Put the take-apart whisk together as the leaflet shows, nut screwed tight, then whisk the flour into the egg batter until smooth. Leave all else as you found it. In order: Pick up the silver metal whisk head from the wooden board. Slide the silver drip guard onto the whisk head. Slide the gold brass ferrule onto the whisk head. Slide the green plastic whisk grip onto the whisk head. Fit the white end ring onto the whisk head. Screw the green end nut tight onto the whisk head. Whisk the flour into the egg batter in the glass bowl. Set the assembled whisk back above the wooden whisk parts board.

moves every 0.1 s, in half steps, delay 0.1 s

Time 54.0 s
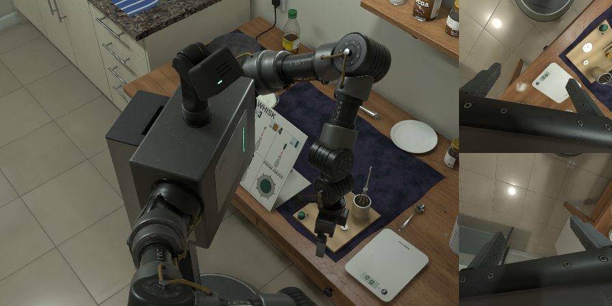C548 R537795359500600501531499595110e481704356 L558820472500600500531500595110e570706518

B500500559
B500500547
B500500534
R494500496 L497498497 B500500519
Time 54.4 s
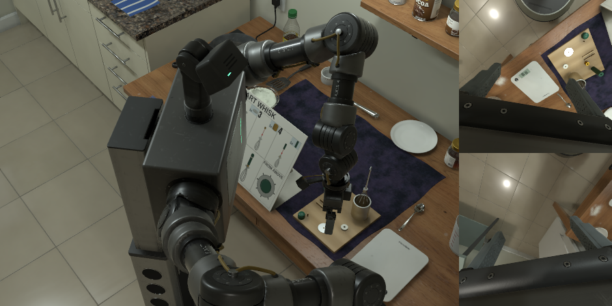C548 R557795371500600501516500599110e499704359 L562820487500600500516500599110e567706531

hold
R496500495
hold
hold
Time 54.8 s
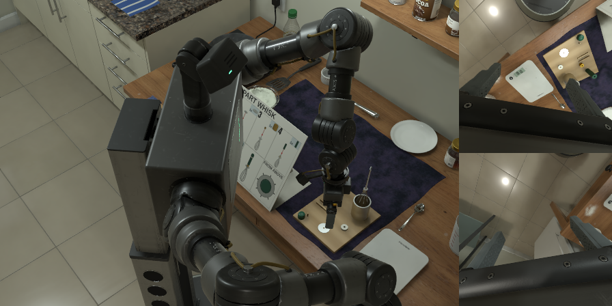C548 R561795374500600501513499599110e504704360 L561820490500600500513500599110e566705534

L501500502
hold
L500500500
hold
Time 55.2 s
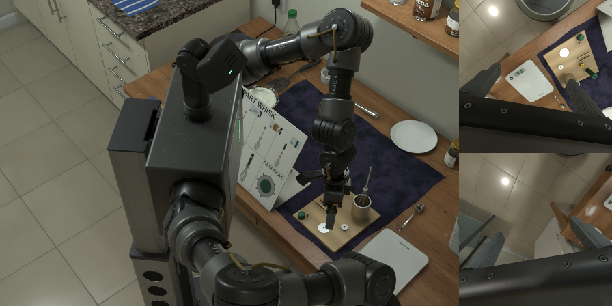C548 R561795374500600501513499599110e503704360 L562820490500600500513500599110e566705534

hold
hold
hold
R499506492504492494491 L501502508500488500500
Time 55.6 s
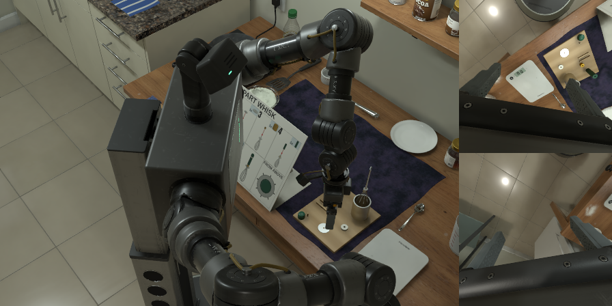C548 R561795374500600501513499599110e503704360 L562820489500600500513500599110e566706534

R497516477508482488466 L504504514500472500500
R492532453516464477500 L505506526500444500500
R491546436522448466463 L507508536500420500500
R492564433522432451500 L510510546500402500500e520512544
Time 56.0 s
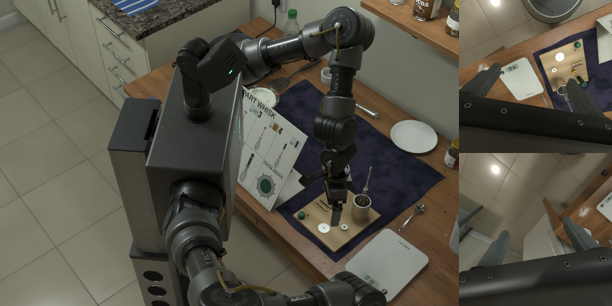C548 R560801366514598512489489599075e490715349 L563821494500600500478500598110e569707539

R494572443517424440500 L512512547500398500500e517510543
R500568471510432443500 L510510542500412500500
R509554500502444451500 L508508533500430500500
R514542518497456458500e468686492 L507506530500444500500
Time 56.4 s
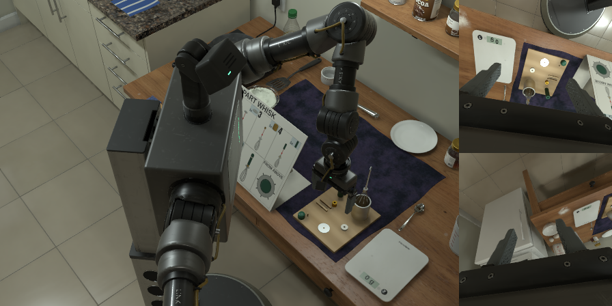C548 R559814358539586532443495582066e470749339 L565823502500600500426500567110e572709546

R515540524496458460500e482674508 L509508529500448500495
R517552534492454453500e472628517 L511508535500432500500
R532558562487444440500e472598521 L510510542500410500480
R538564590479442433500 L510512552500392500500e518526555
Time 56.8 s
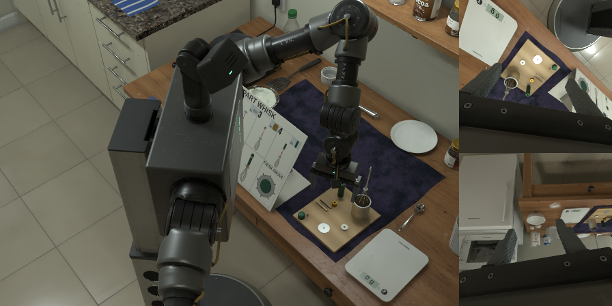C548 R563822364552575542424517563066e467773340 L567825508500600500406500533101e574711551

R546554609477446434500 L512514556500388500482e521534567
R548546619477452438500 L514514557500386500500
R547542621476458445500 L515514554500386500494
R546538622476462447500 L515514553500386500500e510532566
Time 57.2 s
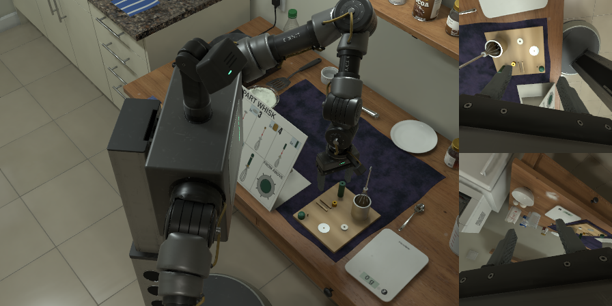C548 R572833385563557553424559528066e466793346 L569827519500600500410500457070e577716563

R544534623475464448500 L511514554500386500500e509538568
R541530626475466450500 L512514556501386502500e502530565
R540526629474468452500 L514512555500386500500e497518556
R535526629474470452500 L515514554500386500500e498532564
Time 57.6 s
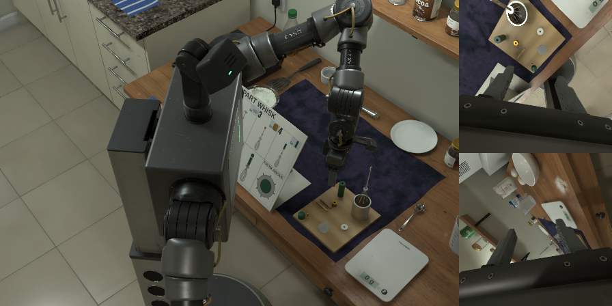C548 R581840410567544560447585498066e473811356 L572830530500600500469500405070e579722576

R534524630474470452500 L513512553500386500500e496538570
R532522630474472452500 L513514553500386500500e493532567
R531520633474472450500 L514514555500386500500e487520558
R524520632473474449500 L514514555501384502500e485520555
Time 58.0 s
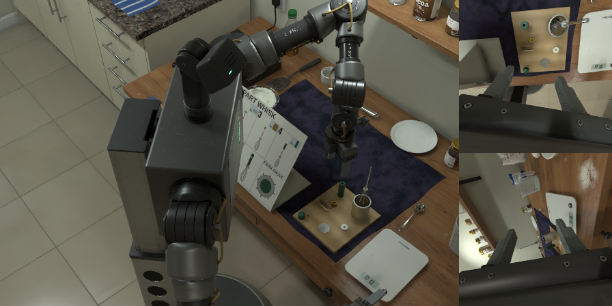C548 R590845439567532567484594471066e484829373 L575833542500600499554499416070e577729593

R521520631473474449500 L513514553501386502500e484536562
R517518631473476449500 L511512550502392499500e485538559
R515518631472476447500 L510512548502398499500e483526551
R510516631471476445500 L510508537500420500500e484512538
